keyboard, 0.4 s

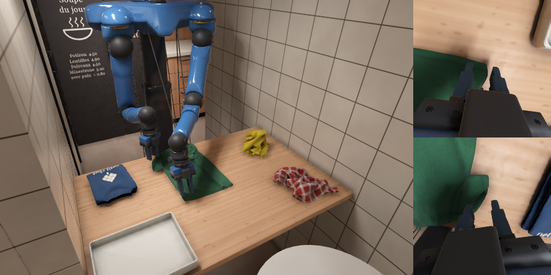R -261 747 1053, 2 100 -5, -60 -3 -80, 32. L -79 777 832, 14 95 -27, -88 0 -47, 32. Base. Camera 829, 1 52 86, 100 -1 0

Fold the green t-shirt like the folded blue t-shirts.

R> a1 f12 i2 e10 x8 L> f7
